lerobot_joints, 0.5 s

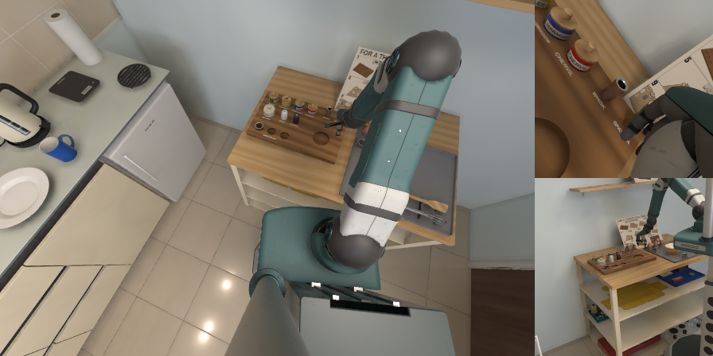R joints 11 46 113 -16 -8, 598 -91 963, -1 -9 -100, 100 -7 0, 38, tips 16 10 124, 15 83 125, 7 44 74. Torso joints 800. Base. Camera -2 179 1727, 39 4 -92, 10 -100 0
{"j1.pos": 10.7, "j2.pos": 46.4, "j3.pos": 112.8, "j4.pos": -16.4, "j5.pos": -8.2, "grip.pos": 40, "thumb_x.pos": 15.6, "thumb_y.pos": 10.3, "thumb_z.pos": 124.1, "index_x.pos": 15.3, "index_y.pos": 82.9, "index_z.pos": 125.2, "middle_x.pos": 6.6, "middle_y.pos": 43.8, "middle_z.pos": 74.1, "t1.pos": 799.6, "forward.pos": 0.0, "left.pos": 0.0, "turn_left.pos": 0.0}

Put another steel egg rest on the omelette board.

{"j1.pos": 22.2, "j2.pos": 48.1, "j3.pos": 108.5, "j4.pos": -14.4, "j5.pos": -10.8, "grip.pos": 39, "thumb_x.pos": 15.6, "thumb_y.pos": 10.5, "thumb_z.pos": 124.1, "index_x.pos": 15.3, "index_y.pos": 83.1, "index_z.pos": 125.2, "middle_x.pos": 6.6, "middle_y.pos": 43.8, "middle_z.pos": 74.3, "t1.pos": 799.6, "forward.pos": 0.0, "left.pos": 0.0, "turn_left.pos": 0.0}
